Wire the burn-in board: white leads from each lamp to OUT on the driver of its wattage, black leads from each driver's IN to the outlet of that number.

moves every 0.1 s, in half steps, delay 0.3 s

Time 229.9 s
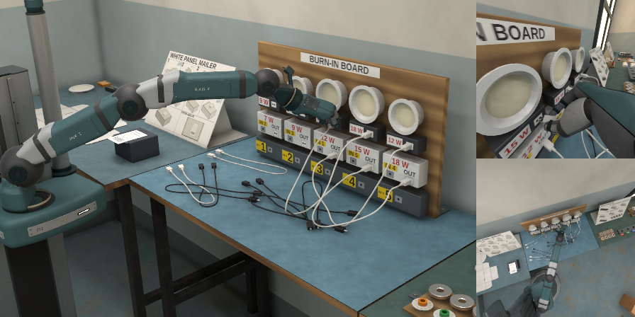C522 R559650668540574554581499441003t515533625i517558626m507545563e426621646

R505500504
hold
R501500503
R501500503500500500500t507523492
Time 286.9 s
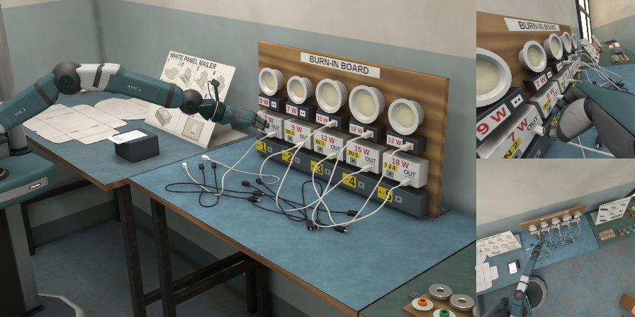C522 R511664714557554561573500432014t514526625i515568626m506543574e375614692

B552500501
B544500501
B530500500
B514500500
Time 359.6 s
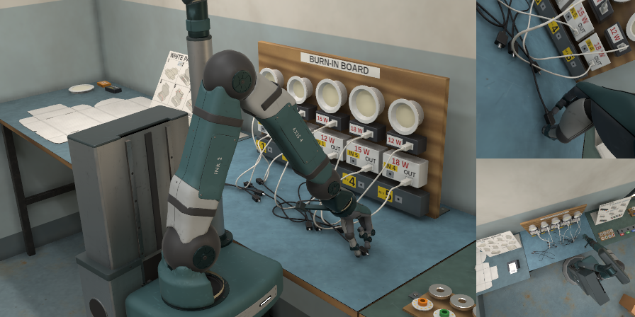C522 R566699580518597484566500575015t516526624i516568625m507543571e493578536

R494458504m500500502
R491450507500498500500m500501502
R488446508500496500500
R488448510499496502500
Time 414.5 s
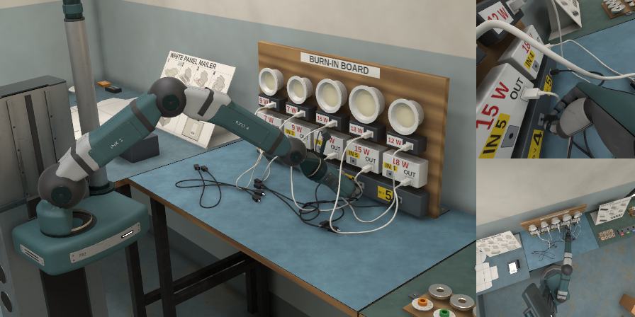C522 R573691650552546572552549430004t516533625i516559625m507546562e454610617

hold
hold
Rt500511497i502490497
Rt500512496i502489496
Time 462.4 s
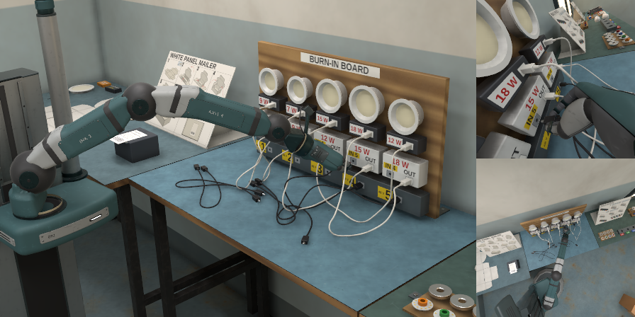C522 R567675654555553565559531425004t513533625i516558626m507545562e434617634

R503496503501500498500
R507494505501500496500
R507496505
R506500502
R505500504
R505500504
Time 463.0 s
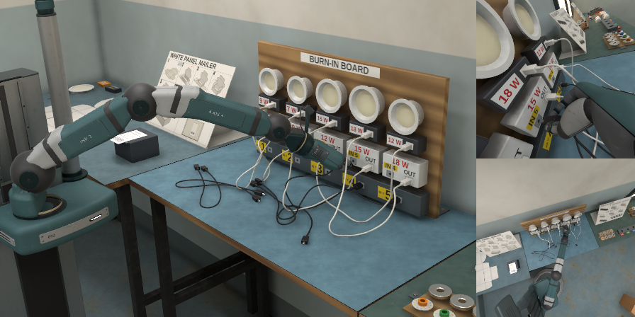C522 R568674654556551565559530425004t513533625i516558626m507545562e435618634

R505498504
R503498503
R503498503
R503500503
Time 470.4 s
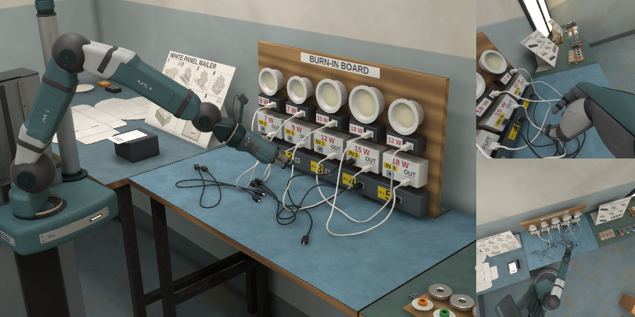C522 R525658630564551557549530418015t515526625i515568625m506544574e398582626

B536500499
B549500499
B557500499
B562500499
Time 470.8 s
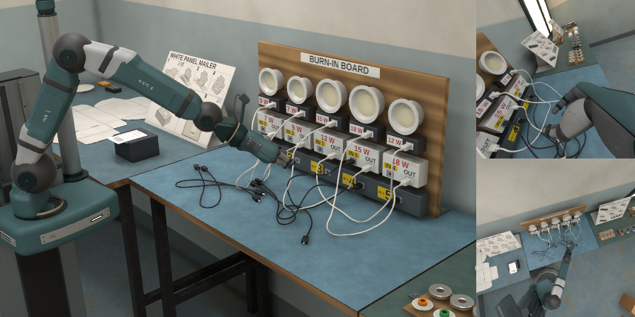C522 R526658629564551557549530418015t515526625i515568625m506544574e400582624

B563500499
B560500499
B552500499
B541500500
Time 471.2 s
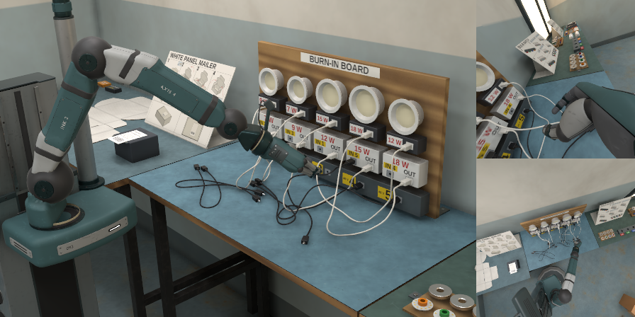C522 R540658614564551557549530418015t515526625i515568625m506544574e416582608

B527500500
B512500500
hold
hold
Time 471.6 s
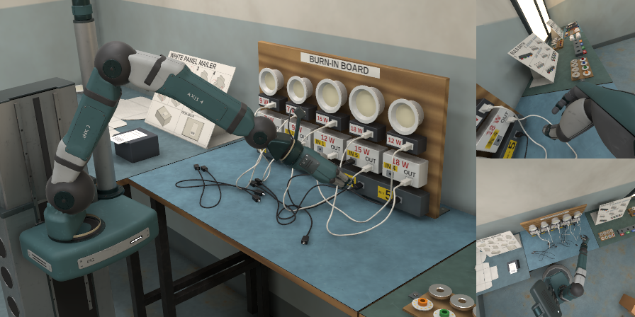C522 R557658597564551557549531418015t515526625i515568625m506544574e431582593

hold
hold
hold
R470518489520518527500
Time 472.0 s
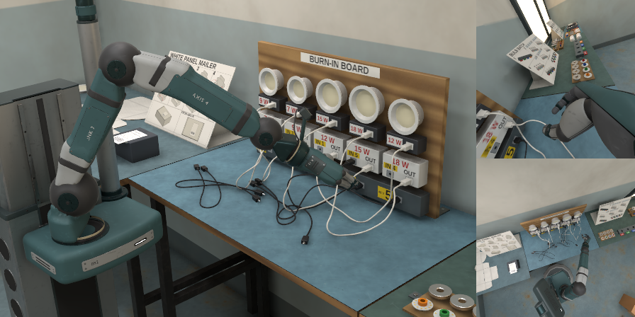C522 R560658594564551557549530418015t515526625i515568625m506544574e433582590

R439538480540538553500
R427544477547550569500
R432548481542556571500
R441548487535558573500
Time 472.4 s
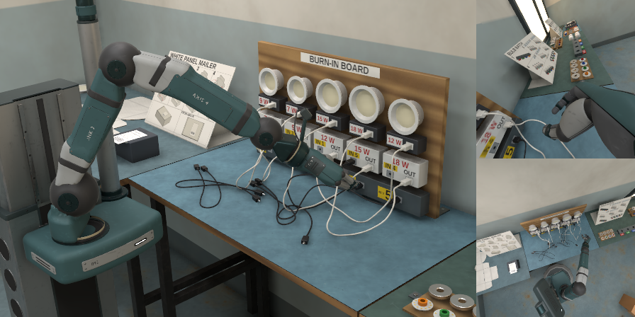C522 R558659593563552557543537418015t515526625i515568625m506544574e432582590

R445548492526560574500
R456546503519562575500
R467548509509564578500
R476550519499562578500
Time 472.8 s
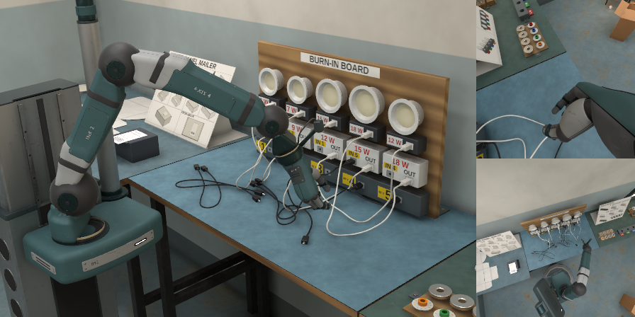C522 R544669589556565551486568428015t515526625i515568625m506544574e434583590

R485552524490558579500
R495550530481552574500
R502548530474544569500
R502536524477530549500
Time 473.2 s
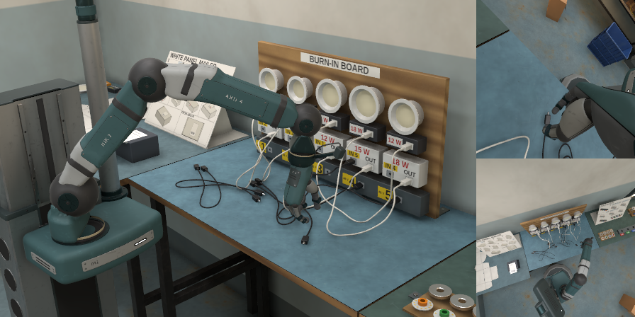C522 R536679590535587536426549453015t515526625i515568625m506544574e451594590

R498520510488514526500
R497504501
hold
hold
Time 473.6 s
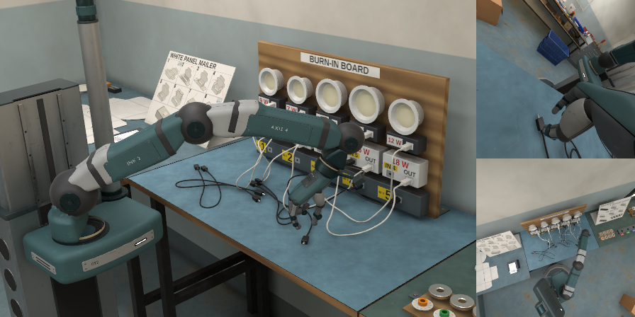C522 R534689595500599515403503477015t515526625i515568625m506544574e472622594

hold
hold
R499524504500500500500
R499546508500498500500
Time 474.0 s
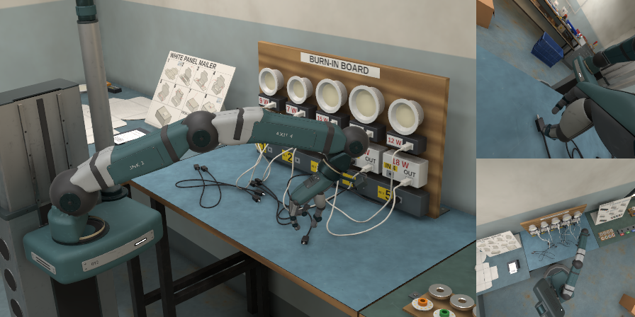C522 R534689595497599514402500478015t515526625i515568625m506544574e474625595

R499550508
R500538504
R500522500
hold
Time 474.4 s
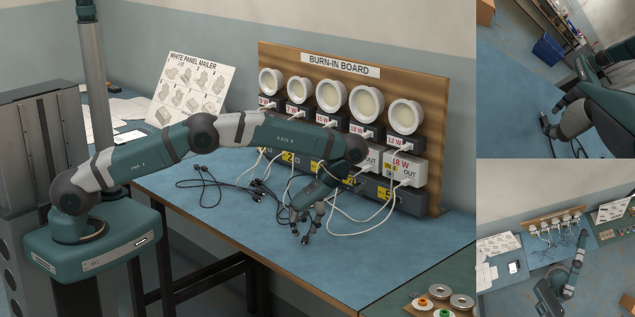C522 R534695596497599514403500478015t515526625i515568625m506544574e474627595

hold
Rt501499500
hold
Ri500499500
hold
Rt501499500
Ri500499500
Rt501499500
Rt500504500i500495500
hold
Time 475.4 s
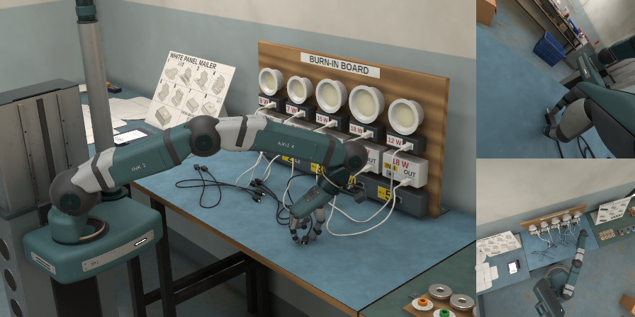C522 R534699596497599514403500477015t515526624i515568625m506544574e475628596

Rt500505500i500494500
Rt500504500i501494500
R500502500t500504500i501494500
Rt500504500i501493500
Rt500503499i501495498
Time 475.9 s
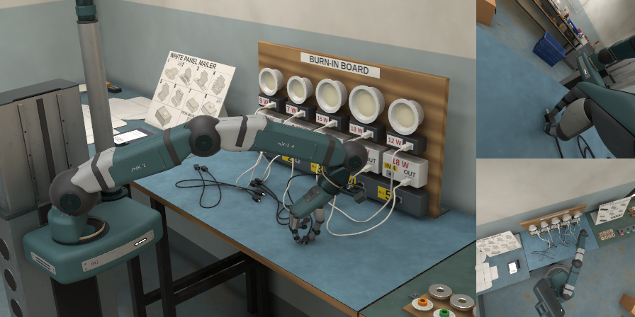C522 R534699596497599514403500478009t515530624i515564626m506544574e475628596

Rt500507498i501491497m500500498
Rt501511496i502488495m500500497
Rt501511496m500500497
R498498499t502512496i502489496m500500497
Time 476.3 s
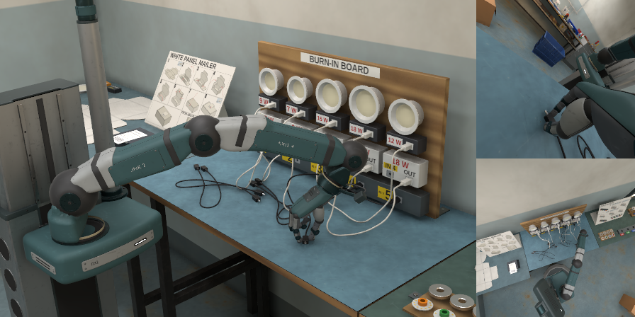C522 R533699596496599514403500478006t515532625i516561626m506544574e475628596

R491484495m500500497
R485468488500502500500m500500497
R480458484500504500500
R482458485t502510498i501491498m500500497
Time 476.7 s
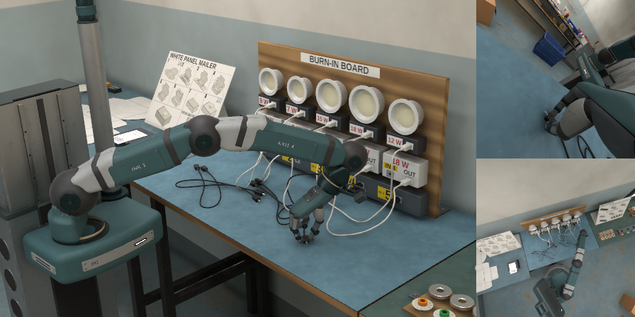C522 R533699596497599514403500477004t515533624i516559625m506544570e475628596

R488472491500502500500t501506499i500495499m500500497
Rt501505499i500496499m500500497
hold
hold
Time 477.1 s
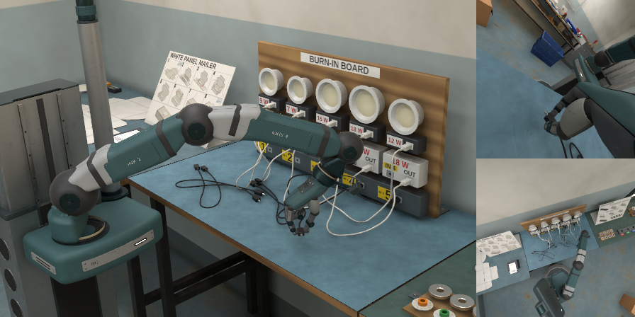C522 R530691593497599514402500479004t515533624i516560625m506544567e472621594

R497496501521474484500t502507498i501494498m500500501
R497492503538444467500t502508498i501492498m500500499
R494486504544428457500t501509497i501491497
R496488505538424456500t501511497i501489497
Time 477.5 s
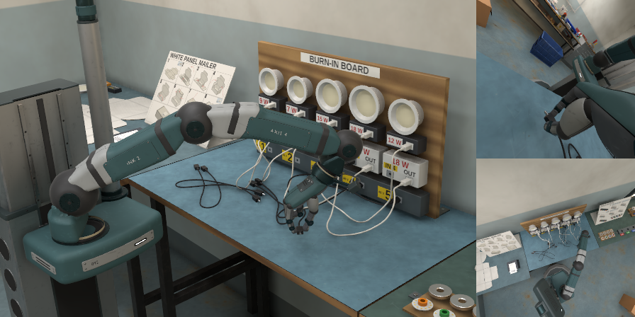C522 R530691593498599515402501478005t515532624i516560625m506544565e471619594

R500488506531422458500t501513496i502488496m500501499
R500488506524418458500t502515495i503486495
R499488508518416458500t502516494i503485494
R501488509512416457500t502518494i503483494m500500499
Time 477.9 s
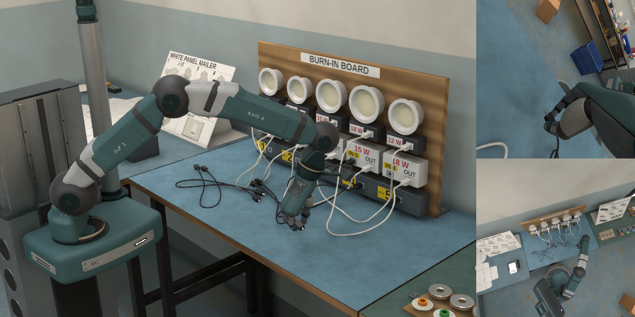C522 R530689595509590542424534444004t516533624i516560625m506544564e460603592

R502486511505416457500
R502486511498414459500
R502486511494414459500
R502486511487416461500
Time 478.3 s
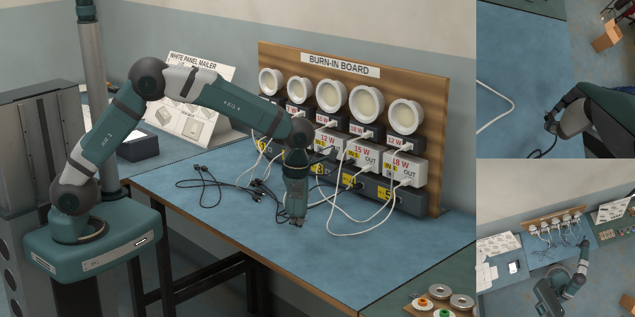C522 R530686598502580560488560421004t516533624i517559625m506545563e448592591

R501486513480416461500
R501488515477418459500
R498490516470420459500
R500496517466422460500
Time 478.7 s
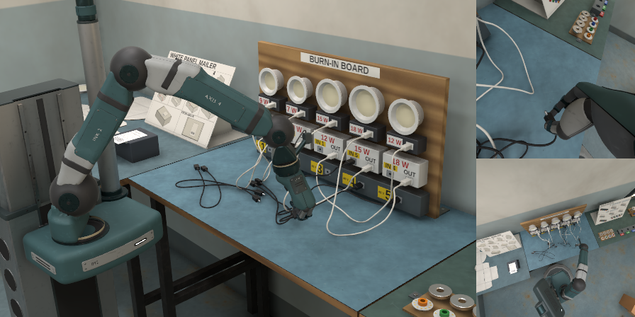C522 R530683600491585553551549430003t515534624i517559626m506545563e439585591

R502510518463426463500
R505528517463434467500t504517494
R508552514474460478500
R509568505491484490500
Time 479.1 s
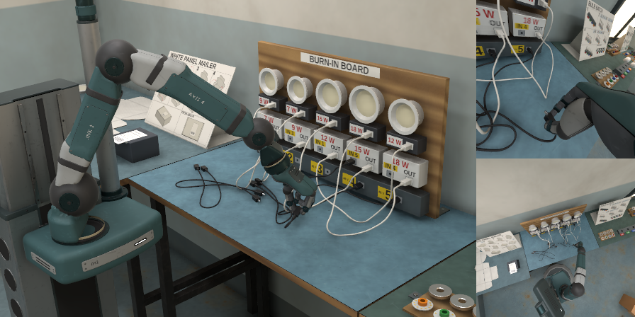C522 R530682602493596527592516465003t515534624i517559626m506545563e431581593

R506568502
R502554501t503514495i501485494
R500530500t502511497i500488496
hold
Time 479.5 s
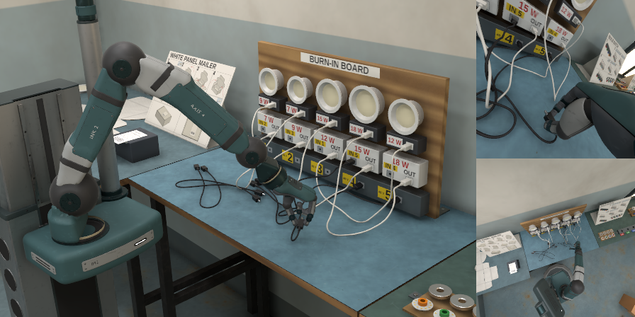C522 R531691603501599512599500488003t516534624i517559626m506545563e434583594

R498502499t503513496
Rt502514496i502487495
Rt502515495i503484494
Rt502517494i503483493
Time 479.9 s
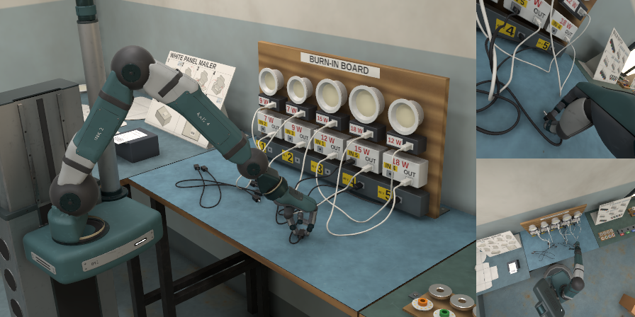C522 R532699604501599512599500488004t517533624i516559626m506545563e439585594

R499500497507510498500t501513496i502486495
R497502497519528494500t501511497i502488496
R496504494529538491500t501509497i502490497
R496506494532542488500t501508497i501491497
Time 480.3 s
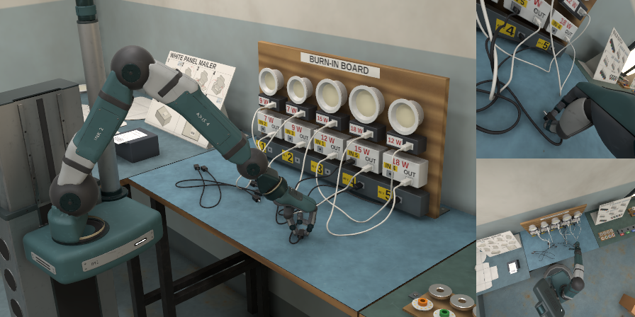C522 R532699603501599513599500488003t517534624i516559625m506545563e439585594

R496504494533540485500t501508498i501492498
R496504494534538483500t501507498i501493498
R494504493535536481500
R494506493536534477500t500506499i501493498
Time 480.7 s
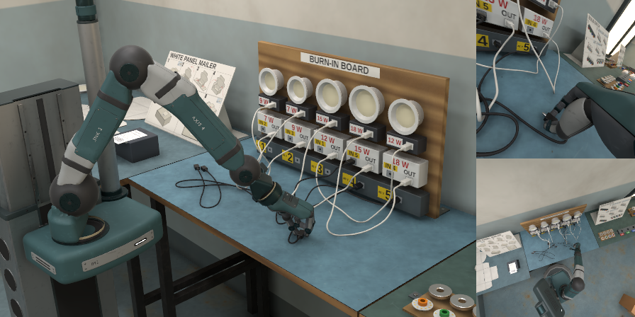C522 R532699603513594531593499462004t517533624i516559625m506545563e438585593

R495508496535532475500
R496508494536528471500m500500501
R498508495535526468500t500506498i501494498
R498510493534522466500
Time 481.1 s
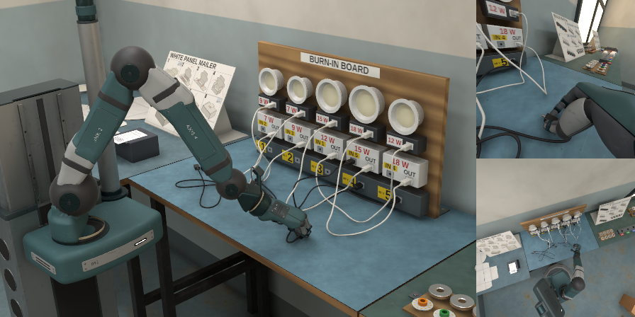C522 R531699603536581547580499440004t517533624i516560626m506545563e439585593

R500510494534518461500
R501510492534516459500
R500508494526510469500
hold
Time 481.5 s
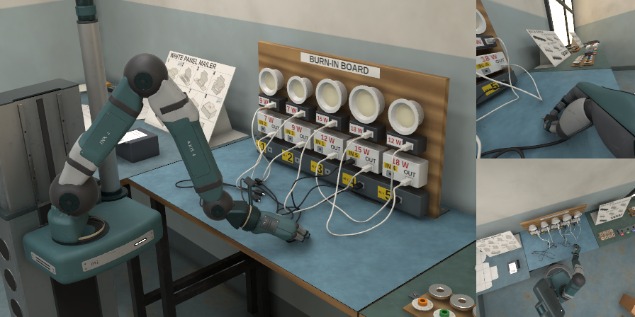C522 R532700602561557556568499427004t517533624i516560625m506545563e446590592

R501500498504502495500
Rt499505499i500495499m500499501
Rt499503499i500497499m500499502
Rm500499503
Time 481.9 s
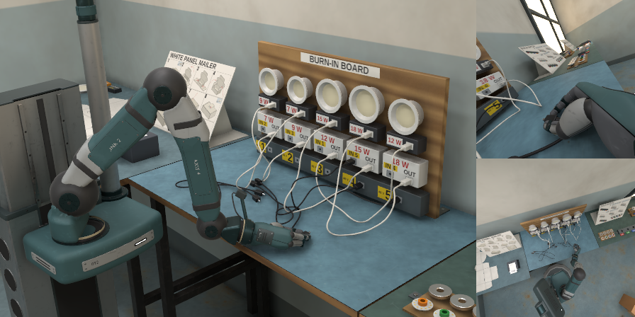C522 R532700601572537558563499422004t517533624i516560625m506545563e455598592

Rt500507498i501494498
Rt500508498i501493498m500501500
R496488499i501492498m500501498
R488464491
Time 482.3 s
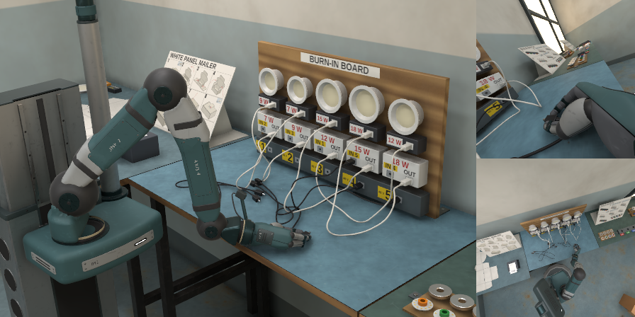C522 R532700601573536558563500422004t516532624i516560625m506544566e456598592

R481444487500502500500m500500498
R480440486500504500500
R485452490
hold
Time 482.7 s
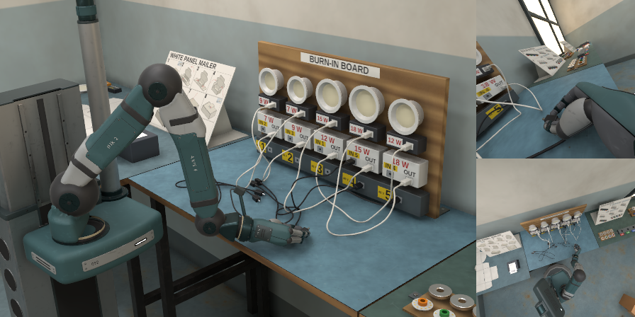C522 R531696600573536558562499422004t516533624i516560625m507545564e453596592

R499494497
hold
hold
hold
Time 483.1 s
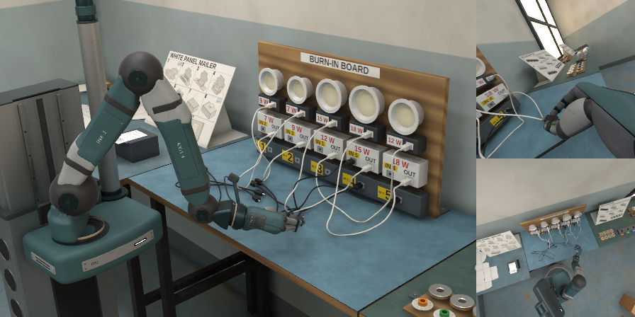C522 R528688598574536557561499421004t516533624i516559625m507545563e443588591

hold
hold
hold
hold
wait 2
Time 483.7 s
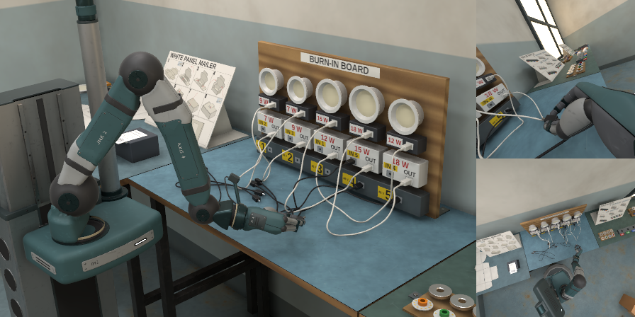C522 R529688598574536557561499421004t516533624i516559625m507545563e443588591

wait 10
R533466508510500519500
R568434519518502537500
R583418529520502544500t499509497i501492497
R587430535515502540500t500511497i502490497
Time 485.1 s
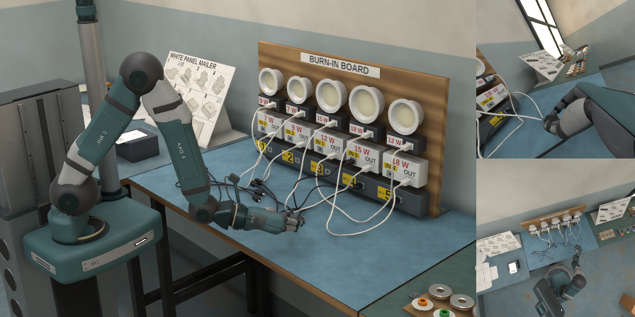C522 R529688598574536557561499421004t516533624i516559625m507545563e443588591

R595452542511498528500t500512496i502488496
R596472551505494517500t501514495i502486495
R596490557501492509500t501515495i502484494
R593498560501490503500t502517494i503483493
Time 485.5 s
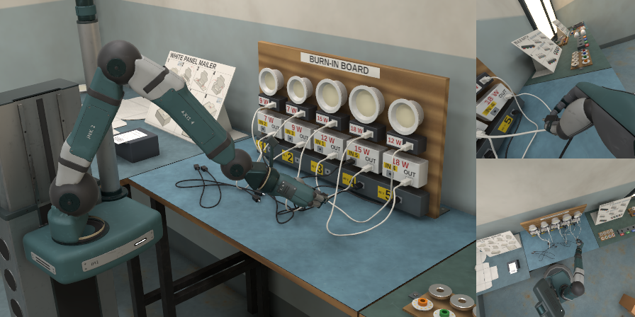C522 R546673605563548562556527422004t515533624i516559625m507545563e432582593

R587504554500492500500
R579508546501494498500
R572514537501494498500
R563518532
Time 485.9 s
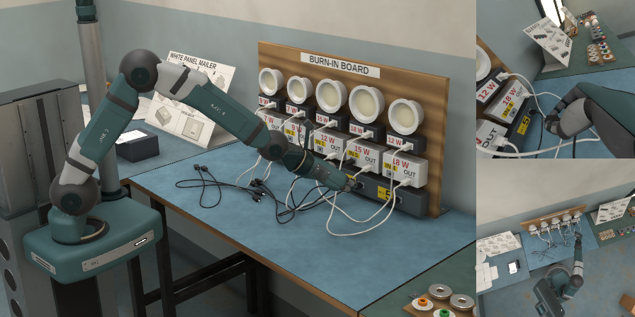C522 R566671617556550566559532426003t515534624i516559625m507545563e443588596

R554516526500496500500
R547514522
R537510520501498498500t502514495i502486495
R528506517501498498500t502513496i502488496m500501499
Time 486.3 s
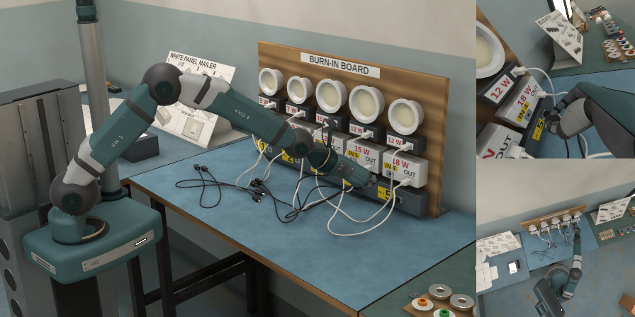C522 R578673624554550567561532428003t515534624i516559625m507545563e454597600

R514500509t502511497i502490497
Rt501507498i501493498
R500500500
hold
